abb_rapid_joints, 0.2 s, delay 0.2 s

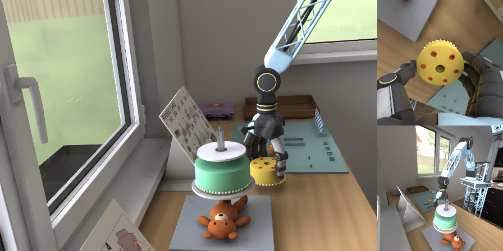R joints -34 47 -6 101 9 32 57, 652 332 862, 1 1 -100, 81 -58 0, 105, tips 0 -65 176, 30 57 178, 0 63 178, -30 57 179. Torso joints 557. Camera 235 1447 1398, 51 -81 -31, -86 -51 -9
MoveAbsJ [-34.0,47.0,-6.5,101.1,9.1,31.7,57.4], vmax, fine, tool0;
g_MoveTo 105.4;
Set_thumb [0.0,-65.2,176.2];
Set_index [30.3,56.9,178.1];
Set_middle [0.0,63.5,177.8];
Set_ring [-30.3,56.6,178.6];
Set_torso [556.5];

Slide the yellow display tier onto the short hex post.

MoveAbsJ [-36.6,41.3,-6.8,97.1,6.5,41.4,56.4], vmax, fine, tool0;
g_MoveTo 90.5;
Set_thumb [0.0,-50.6,176.3];
Set_index [30.3,50.0,178.1];
Set_middle [0.0,49.4,178.7];
Set_ring [-30.3,52.0,178.6];
